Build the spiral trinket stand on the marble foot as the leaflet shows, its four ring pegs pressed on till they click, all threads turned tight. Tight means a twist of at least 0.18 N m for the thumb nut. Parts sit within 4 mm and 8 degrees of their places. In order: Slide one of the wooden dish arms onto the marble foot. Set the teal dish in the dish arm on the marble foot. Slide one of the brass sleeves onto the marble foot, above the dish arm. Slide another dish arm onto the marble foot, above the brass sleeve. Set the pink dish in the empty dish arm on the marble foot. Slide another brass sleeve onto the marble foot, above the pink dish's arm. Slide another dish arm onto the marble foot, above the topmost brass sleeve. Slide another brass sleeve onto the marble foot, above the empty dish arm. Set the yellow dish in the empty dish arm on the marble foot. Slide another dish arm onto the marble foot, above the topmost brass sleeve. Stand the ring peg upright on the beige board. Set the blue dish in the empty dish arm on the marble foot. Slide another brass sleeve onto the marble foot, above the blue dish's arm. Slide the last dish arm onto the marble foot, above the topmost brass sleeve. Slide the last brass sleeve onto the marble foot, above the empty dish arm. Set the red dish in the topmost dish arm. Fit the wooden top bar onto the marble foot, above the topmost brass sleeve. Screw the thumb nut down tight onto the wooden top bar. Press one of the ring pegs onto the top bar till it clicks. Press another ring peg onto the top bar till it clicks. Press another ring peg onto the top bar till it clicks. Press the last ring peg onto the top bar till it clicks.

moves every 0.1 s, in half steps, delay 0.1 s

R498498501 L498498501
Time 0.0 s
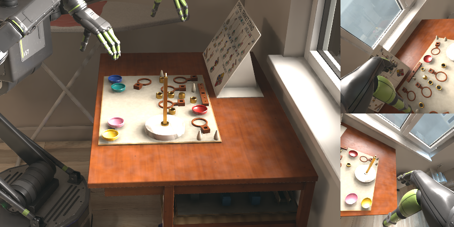C530 R450659627500600501595500468096t515488623i521606624m504606625r487607622l472604602e377645586 L503664720500600500405500532096t515512623i521394624m504394625r487393622l472396602e454656787

Lm500502500
Li498500500m500519499r500511501l500502501
Li496500500m500544485r500542494l502524507
Li495500500m501556462r502564467l506554496
Lm502543456r503553448l507562468
Li498500500m502519467r502525453l504539454
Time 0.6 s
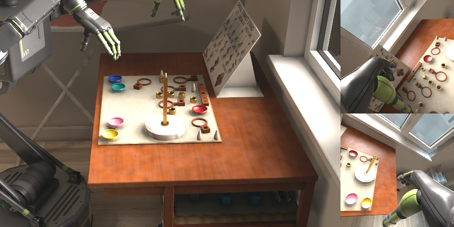C530 R450660627500600501595501468096t515488623i521606624m504606625r487607622l472604602e377645586 L503665720500600500405500532074t515512623i516395624m505452592r489456593l477448599e454656787

Ll502513464
Lm501501493r500500492
Lm500500496
Rm500498500 Lr500500498l501500498
Ri498500500m500481499r500489501l500498501
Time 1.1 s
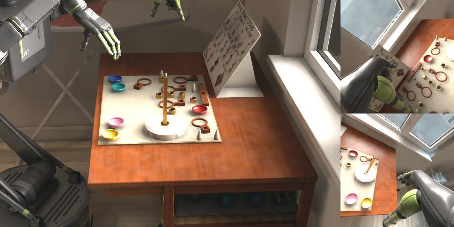C530 R450660627500600501595501468096t515488623i521606624m504606625r487607622l472604602e377645586 L503664720500600500405500532072t515512623i516395624m506456575r490460567l479461563e454656787

Ri496500500m500456485r500458494l502476507 Ll500500498
Ri495500500m502444462r502436467l506446496 Ll500500498
Rm502457456r503447447l507438468
Ri498500500m502481467r502475452l504461454
Rm501495486l501487464 Ll500500499
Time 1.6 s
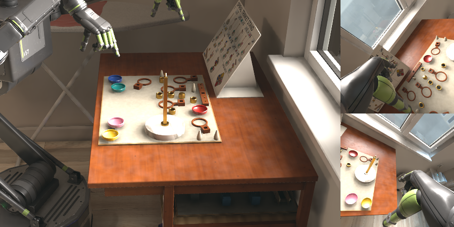C530 R450660627500600501595501468071t515488623i516604624m506544582r490539574l478539578e377645586 L503664720500600500405500532072t515512623i516395624m506456575r490460566l479461560e454656787

Rm500498493l501500485
Rm500500495r500500498l501500497
Rl501500498 B502497502
B507489508
Rl500500498 B515478516
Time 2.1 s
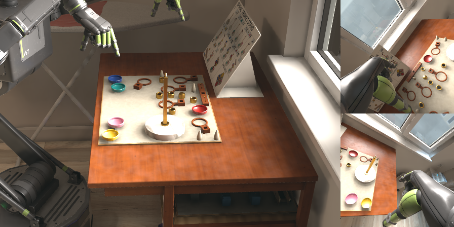C530 R451659627500600500595500469072t515488623i516605624m506544574r490540567l479539562e379645584 L503664720500600500405500531072t515512623i516395624m506456575r490460566l478461560e454656786

Rl500500498 B523467524
B529459530
B533453535
B536449538
B537448539
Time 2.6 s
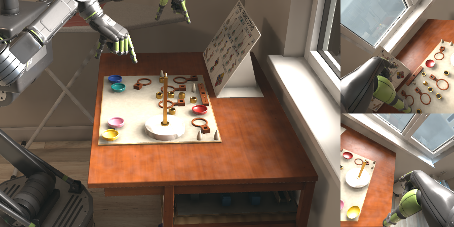C530 R468660611500600501598501480072t515488623i516605624m506544574r490540567l478539560e401645562 L510664710500600501402500520072t515512623i516395624m506456575r490460566l478461560e453656771

B536450538
B533454535
B528460530
B522467524
B515477517
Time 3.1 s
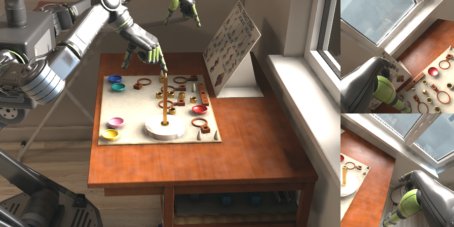C530 R489660598499600501600501492072t515488623i516605624m506544574r490540567l478539560e428645541 L518665701499600501400499508072t515512623i516395624m506456575r490460566l478461560e453656756

B508488509
hold
hold
hold
hold
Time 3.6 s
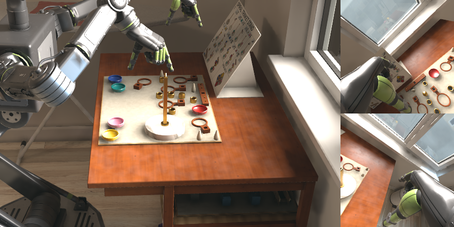C530 R490659598500600500600500494072t515488623i516605624m506544574r490540567l478539560e431644539 L518664702500600500400500507072t515512623i516395624m506456575r490460566l478461560e453656754

hold
hold
hold
hold
hold
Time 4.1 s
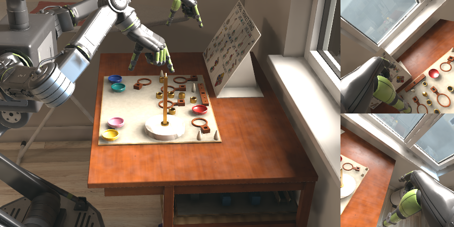C530 R491660597499600501600501493072t515488623i516605624m506544574r490540567l478539560e431645539 L518665701500600500400500507072t515512623i516395624m506456575r490460566l478461560e453656753

hold
R498500500
R498502506504500502500
R496508516512500504500
R493514528520498505500
R489518538528498509500e500512496
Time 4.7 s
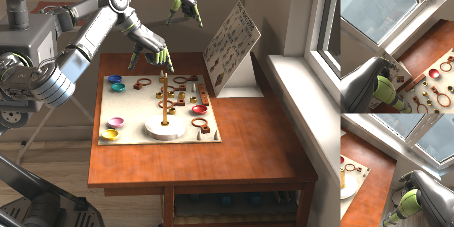C530 R491661600498600507600503494072t515488623i516605624m506544574r490540567l478539560e432646538 L518665701500600500400500507072t515512623i516395624m506456575r490460566l478461560e453656753

R488520550536500515500e500514494
R482520559545502519500e502520494
R478518567553504524500e502526492
R472514575561508530500e500528490
R468504579567512538500e500530490
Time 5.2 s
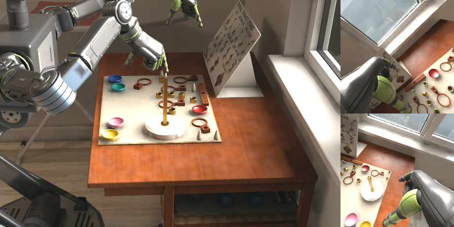C530 R486666617482587545597522497072t515488623i516605624m506544574r490540567l478539560e432652537 L518665701500600500400500507072t515512623i516395624m506456575r490460566l478461560e453656753

R464492577573516546500e500536490
R466478573578520556500e498540488
R474464565582524565500e496542488
R484450553584528575500e494542488
R499440536587530587500e492542488
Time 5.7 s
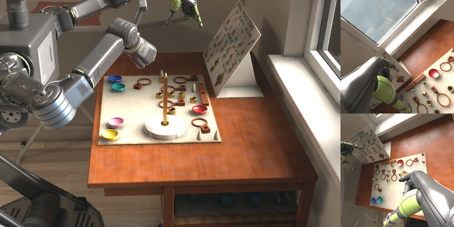C530 R478659638466522591575565512072t515488623i516605624m506544574r490540567l478539560e431662534 L518665701500600500400500507072t515512623i516395624m506456575r490460566l478461560e453656753

R518438515587532597500
R540444495587534607500
R559456472586536613500
R577474454586536619500
R586498439586534623500
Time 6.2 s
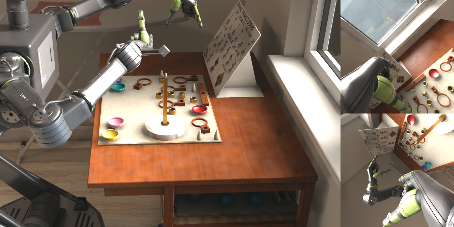C530 R490641637520439576508579561072t515488623i516605624m506544574r490540567l478539560e428673531 L518664701500600500400500507072t515512623i516395624m506456575r490460566l478461560e453656753

R590524431586532625500
R584546431584530625500
R570562436582530622500
R552570444580530616500
R533572459575530610500
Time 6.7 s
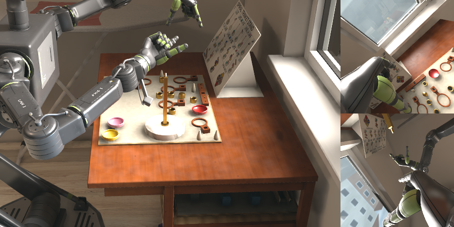C530 R515654617596476517482498598072t515488623i516605624m506544574r490540567l478539560e424677529 L518664701500600500400500507072t515512623i516395624m506456575r490460566l478461560e453656753

R513568474571528604500
R496560486565530596500
R480554495559530590500e510480504
R466548499553530584500e512472508
R456544501544532579500e510470504
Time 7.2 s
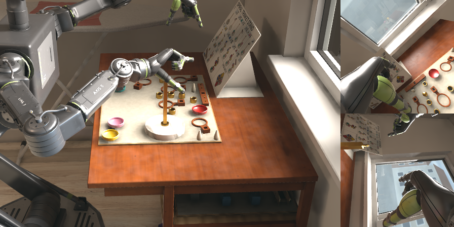C530 R514676611576565503543447573072t515488623i516605624m506544574r490540567l478539560e426673530 L518665701500600500400499507072t515512623i516395624m506456575r490460566l478461560e453656753

R448540502536534573500e508470506 Le500496500
R444538498530534567500e506474504
R442534496524532561500e504476504
R442530496518532553500e504476504 L498498500
R442528494513530548500e504482506
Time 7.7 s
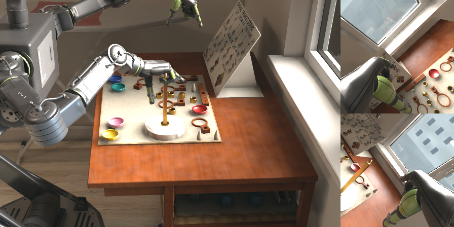C530 R499687611532594508584468544072t515488623i516605624m506544574r490540567l478539560e427666531 L518665701500600500400500507072t515512623i516395624m506456575r490460566l478461560e453655754

R448520494509526542500e502484502
R454516493505522534500
R462512493503518528500
R470508495503516522500
R478504497502510514500
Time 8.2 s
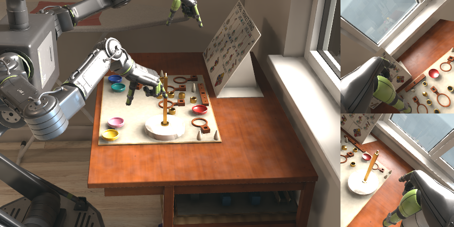C530 R486692610501599511597496522072t515488623i516605624m506544574r490540567l478539560e427663531 L518665701500600500400500507072t515512623i516395624m506456575r490460566l478461560e453655754

R486500498500506508500
R494498498
R498498500
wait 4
R496496500
hold
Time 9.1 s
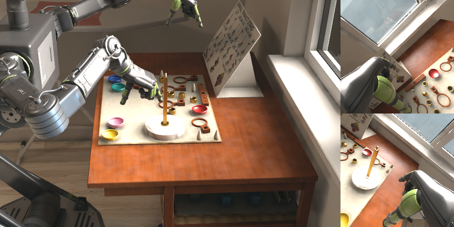C530 R483693609497599512598501518072t515488623i516605624m506544574r490540567l478539560e428663531 L518665701500600500400500507072t515512623i516395624m506456575r490460566l478461560e453655754

hold
hold
R508496488508484502500t500511501i499489501 L498518506502512500500t500489501i500511501
R519492473516464505500 L498540512504528500500t500488501
R531488459522448509500t500513501i500487501 L499568520508546498500t500487501i500513501
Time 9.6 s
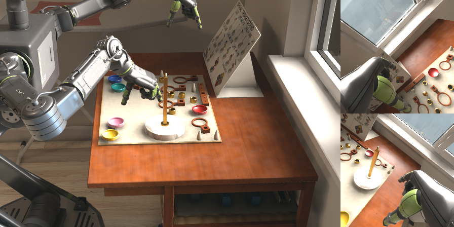C530 R485692607493598517595502531059t515496624i515596625m506544574r490540567l478539560e424665529 L518669702500600502401499516059t515504624i516404625m506456575r490460566l478461560e452658756

R539484453526438513500t500504501i500496501r500501499l501500499 L499588526510558496500t500488500i500513500
R544484451528434515500t500509501i500491501m500500498r500501498l501500498 L499602530510566496500t500487500i499514500
R543486455527434517500t500502500i500498500m500499500r500500499l500500499 L499602532508568494500t500488500i500512500
R533488465520446515500t500506500i500495500m500500499r500500499l500500499 L499604532508568492500t500488500i500511500
R523490475512460512500t500508500i500493500m500500497r500500497l500500498 L497606534508570492500t500490500i500505500
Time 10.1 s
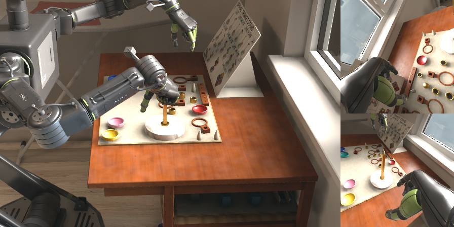C530 R495688596466590528564500577046t515505625i515588626m506543573r490540565l479539559e432671534 L519695710508599509427499568033t515486624i515422625m506456575r490460566l478461560e443674766

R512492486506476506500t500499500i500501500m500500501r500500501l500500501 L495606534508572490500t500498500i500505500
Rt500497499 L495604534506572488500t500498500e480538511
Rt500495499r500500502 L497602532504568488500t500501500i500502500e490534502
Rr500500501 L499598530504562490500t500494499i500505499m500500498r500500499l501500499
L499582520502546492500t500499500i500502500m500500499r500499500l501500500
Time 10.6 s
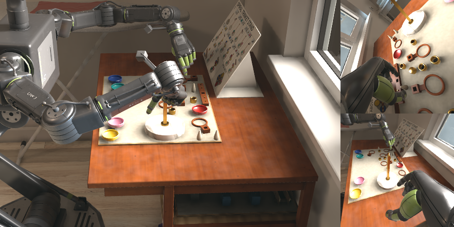C530 R496687594461588527556499583047t515504624i515589626m506543574r490540566l478539560e436671537 L518724719521598504481500598025t515481624i515427625m506456574r490460566l478461560e439684768

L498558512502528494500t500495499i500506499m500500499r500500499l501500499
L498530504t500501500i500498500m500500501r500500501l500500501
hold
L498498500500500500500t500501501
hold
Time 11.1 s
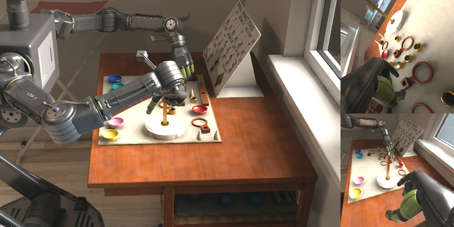C530 R496687594461588527556499583047t515504624i515589626m506543574r490540566l478539560e436671537 L518732720524597502494499600023t515480624i516427625m506456574r490460566l479461560e439688767

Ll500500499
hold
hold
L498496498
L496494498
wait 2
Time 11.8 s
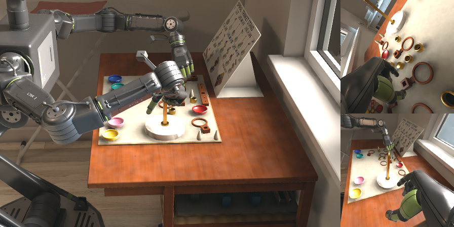C530 R496687594461588527556500583047t515504624i515589626m506543574r490540566l478539560e436671537 L518732720524597502494499600023t515479625i516427625m506456574r490460566l478461559e439688768

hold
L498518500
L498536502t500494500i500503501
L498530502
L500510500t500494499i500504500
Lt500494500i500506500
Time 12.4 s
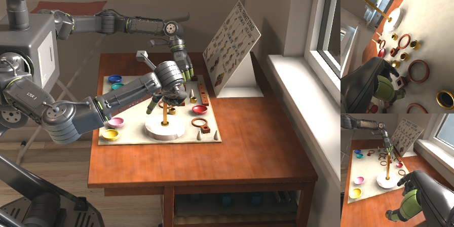C530 R496687594461588527556500583047t515504624i515589626m506543574r490540566l478539560e436671537 L518737720524597502494499600017t515475625i516429626m506456574r490460566l478461559e438690767

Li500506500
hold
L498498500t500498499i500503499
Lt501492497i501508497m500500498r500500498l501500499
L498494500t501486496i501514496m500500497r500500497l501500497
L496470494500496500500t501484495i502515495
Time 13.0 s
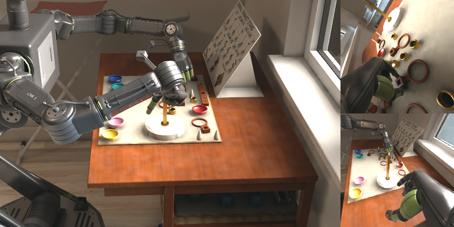C530 R496687594461588527556500583047t515504624i515589626m506543574r490540566l478539560e436671537 L518737720524597502494499600011t515471624i516434625m506456573r490460566l479461559e439690767

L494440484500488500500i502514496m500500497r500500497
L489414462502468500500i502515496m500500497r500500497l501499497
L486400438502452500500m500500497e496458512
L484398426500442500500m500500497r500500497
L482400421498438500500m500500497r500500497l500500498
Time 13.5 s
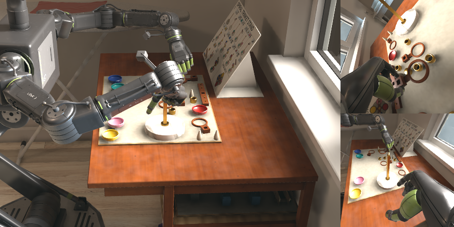C530 R496687594461588527556500583047t515504624i515589626m506543574r490540566l478539560e436671537 L516716709522597511462498593010t515470624i515434625m506456568r490460561l479460554e439681769

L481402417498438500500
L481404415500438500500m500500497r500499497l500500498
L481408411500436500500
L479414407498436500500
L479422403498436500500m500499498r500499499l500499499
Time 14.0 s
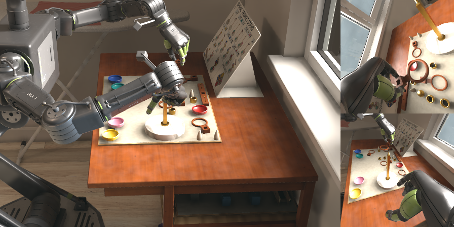C530 R496687594461588527556500583047t515504624i515589626m506543574r490540566l478539560e436671538 L512693689515597520421499562010t515470624i515434625m506456565r490459557l479460552e454670755

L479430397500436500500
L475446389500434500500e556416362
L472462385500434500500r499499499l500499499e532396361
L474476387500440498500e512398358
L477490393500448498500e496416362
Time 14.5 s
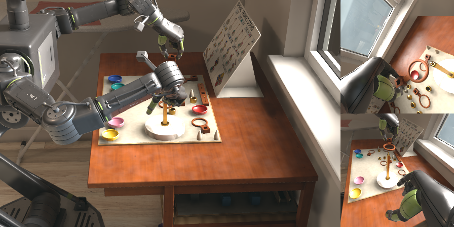C530 R496688593461588527556500583047t515504624i515589626m506543574r490540566l478539560e436671537 L506679660502597525400500507010t515470624i515434625m507455563r490458556l478459551e466647719

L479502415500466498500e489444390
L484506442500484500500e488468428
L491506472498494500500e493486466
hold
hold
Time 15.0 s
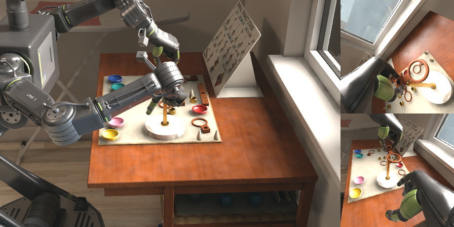C530 R496687593461588527556499583047t515504624i515589626m506543574r490540566l478539560e436671538 L502680642497597525401501485010t515470624i515434625m507455563r490458556l478458551e464638702

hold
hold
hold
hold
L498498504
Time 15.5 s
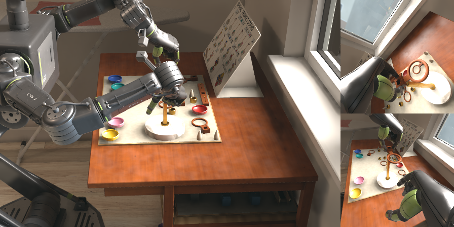C530 R496688593461588527556499583047t515504624i515589626m506543574r490540566l478539560e436671537 L502680642497597525401501485010t515470624i515434625m507455563r490458556l478458551e464638702

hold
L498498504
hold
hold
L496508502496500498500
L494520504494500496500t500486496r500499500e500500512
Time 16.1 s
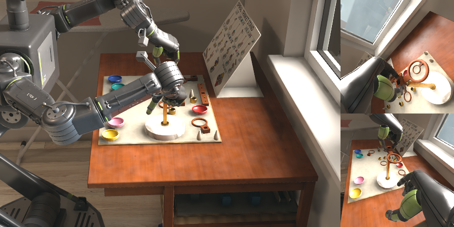C530 R496688593461588527556499583047t515504624i515589626m506543574r490540566l478539560e436671537 L502680643498597524401501485010t515470624i515434625m507455563r490458556l478458551e464639703

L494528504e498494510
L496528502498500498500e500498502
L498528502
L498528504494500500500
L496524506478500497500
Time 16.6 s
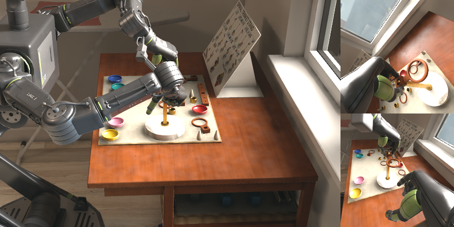C530 R496688593461588527556499583047t515504624i515589626m506543574r490540566l478539560e436671537 L502688643499598520401502485010t515470624i515434625m507455563r490457556l478458550e465640706

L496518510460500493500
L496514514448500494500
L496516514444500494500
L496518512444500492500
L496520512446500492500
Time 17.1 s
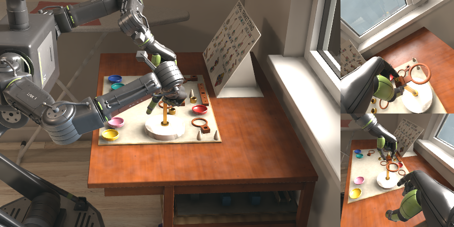C530 R496687594461588527556499583047t515504624i515589626m506543574r490540566l478539560e436671537 L501694644506597476401502484010t514470624i515434625m507455563r490457556l478458550e465651728

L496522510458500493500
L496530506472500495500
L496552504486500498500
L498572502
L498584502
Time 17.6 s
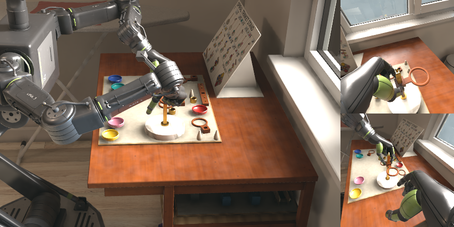C530 R496687593461588527556499583047t515504624i515589626m506543574r490540566l478539560e436671537 L501705644509589454401502484010t514470624i515434625m507455563r490457556l478458550e464665738

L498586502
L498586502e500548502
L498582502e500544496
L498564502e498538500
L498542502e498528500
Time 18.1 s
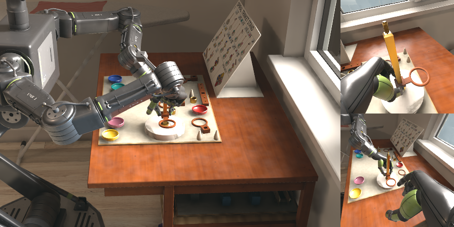C530 R496687593461588527556499583047t515504624i515589626m506543574r490540566l478539560e436671537 L501727644509589454401502484010t514470624i515434625m507455563r490457556l478458550e464678738

L498520502e500512498
L498508502500500500500t501489497i502512496e500504500
Lt500496499i501504499
L496494504500502500500t500501500i500499500
L493472516500506500500t500503500i500497500
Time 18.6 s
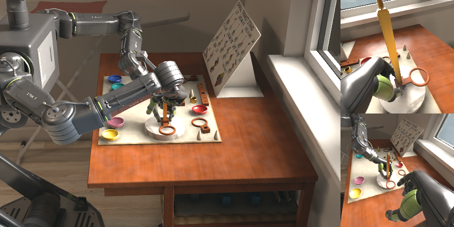C530 R496687593461588527556499583047t515504624i515589626m506543574r490540566l478539560e436671537 L501730644509589455401502484012t515470624i515433625m507455563r490457556l478458550e464679738

L487450532502516500500t500505500i500496500
L472450555508538500500t500508500i500495500m500501505r500500503l500501503
L460466573514560500500i500496500m500500506r500501504e445452594
Re502498500 L454478579514570500500m500500506r500502507l501502506e433454592
L454486577514572498500m500500506r500501504l501501503e432454578
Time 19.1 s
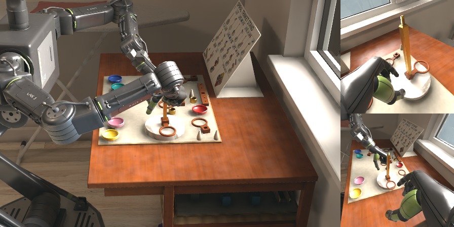C530 R496687594461588527556499583047t515504624i515589626m506543574r490540566l478539560e436670537 L493721659492592462403501523022t514478624i515427625m507455568r490459560l478460554e452668757

L454492571512568496500t501501500m500501505r500499504l500500502e436466564
L458492565512564494500i500501500m500500502r500500502l500500502e444482552
L456494565512564494500m500500502r500500502e451498540
L456494565510566492500e455504533
L454498567510568490500r500501501l500500502
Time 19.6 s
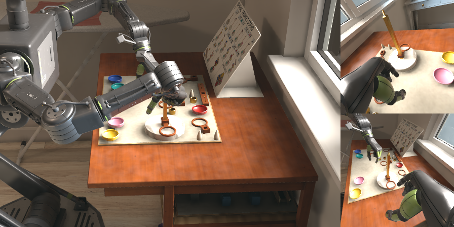C530 R496687594461588527556499583047t515504624i515589626m506543574r490540566l478539560e436671537 L481719678480596481433501575022t515479624i515427625m507456573r490459564l478460558e437664771

L450500574510570488500r500501501
L446500578508574488500t500509500i500491500
L444502580506576488500t500517500i500483500r500500501l501500501
L444506578506578486500
L444512578504578484500e463504517
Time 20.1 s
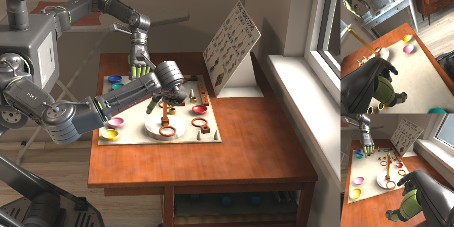C530 R496687594461588527556499583047t515504624i515589626m506543574r490540566l478539560e436671538 L467720699487599499494500600043t515492624i515413626m507456574r490460566l479461560e425669778

L444518578500576486500
L448528574498574486500
L456536563498568488500
L469544543500548492500
L485542522500526496500
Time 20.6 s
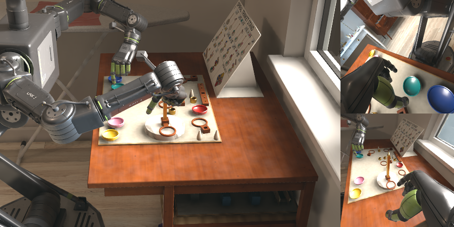C530 R496687594461588527556500583047t515504624i515589626m506543574r490540566l478539560e436671538 L456728716500600500552500586048t515496624i515411625m507456574r490459566l479460560e416671782

L494524508502512500500
hold
hold
L496498500
hold
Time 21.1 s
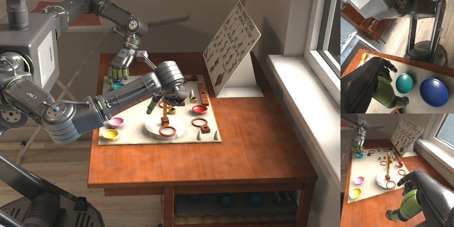C530 R496687594461588527556500583047t515504624i515589626m506543574r490540566l478539560e436671538 L455731717500600501556499583048t515496624i515411625m507456574r490459566l479460560e417671781

L498504500
L494522502
L490534502t500493500i500505500
L492524502
L496508500i500505500
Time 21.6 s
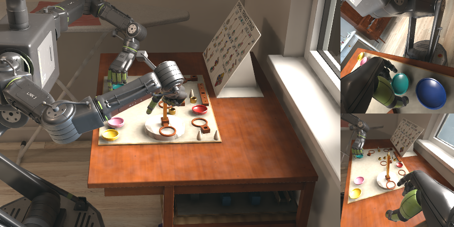C530 R496687594461588527556500583047t515504624i515589626m506543574r490540566l478539560e436671538 L454737717499600501556499583042t515492624i515414625m507456574r490459566l479460560e416672781

Lt500495500i500505500
Lt500496500i500505500
Lt500496500i500505500
Lt500499500i500501500
Lt500495500i500505500m500501499r500500499l500500499
L504490496t501490499i501510499m500500497r500500497l500500497
L520470489t501489499i501512499
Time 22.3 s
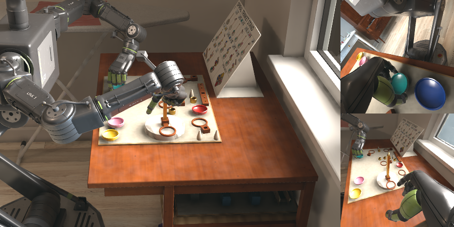C530 R496687594461588527556500583047t515504624i515589626m506543574r490540566l478539560e436671538 L454736717500600501556499583035t515487624i515419625m507456573r490459565l479460559e417672781

L543456477t501488499i501512499m500500497r500500497
Re500500498 L577460460t500487499i501513499m500500497r500500497l501499498e577486468
L602470445i501512499m500500497l501499498e598486449
L612476438m500500497r500500497l501499498e604488437
L608480435m500500497r500500497l500500498e600492427
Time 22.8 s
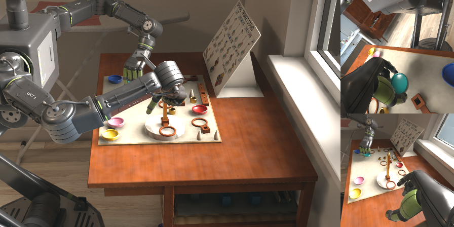C530 R496688594461588527556500583047t515504624i515589626m506543574r490540566l478539560e436671538 L479727704499600501556500583034t515487624i515420626m507456568r490460560l479459555e438670771

L606482429e592492419
L602484425t501488499m500500497r500499497l500500498e589498407
L598484419e583500397
L591486411e571498390
Re500498502 L581488401m500499498r500499499l500499498e564502380
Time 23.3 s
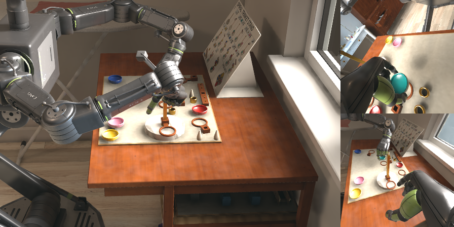C530 R496687594461588527556499583047t515504624i515589626m506543574r490540566l478539560e436671537 L503724685499600501556500583034t515487624i515420626m507456564r490459557l479459552e461668745

L567490394e554506372
L548492384e540502371
L530498377r499499499e526506373
L510498374e516508383
L488500374e507504400
